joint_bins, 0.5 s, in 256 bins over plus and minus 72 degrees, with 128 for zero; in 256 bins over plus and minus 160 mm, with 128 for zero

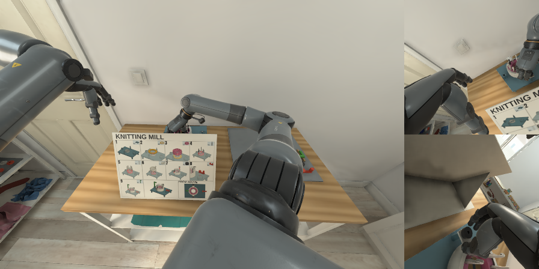R joints -9 76 8 104 103 -64 -59, 486 -448 919, 13 -7 -99, 50 87 0, 40, tips 17 19 124, 26 75 125, 6 75 125, -13 40 66. L joints 94 8 -52 64 68 -75 23, 604 -233 1165, 0 1 -100, -65 76 0, 96, tips 17 13 122, 29 -106 123, 6 -107 125, -18 -107 121. Torso joints 660. Base. Head -58 42. Camera 95 -71 1421, 39 -63 -67, -85 -53 0

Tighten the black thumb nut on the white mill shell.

145 125 120 115 139 101 92 45 128 132 128 128 127 128 128 126 127 128 128 129 128 128 128 128 128 128 128 255 128 128 128 128 128 128 128 128 128 128 128 128 128 128 128 128 128 128
